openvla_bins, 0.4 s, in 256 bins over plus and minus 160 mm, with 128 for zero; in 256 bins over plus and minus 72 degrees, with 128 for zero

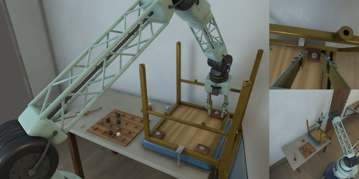R 467 125 1246, 18 78 60, 84 20 -51, 54. Base. Camera 803, -6 -89 -44

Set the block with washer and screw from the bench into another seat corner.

129 127 129 128 128 128 68 128 128 128
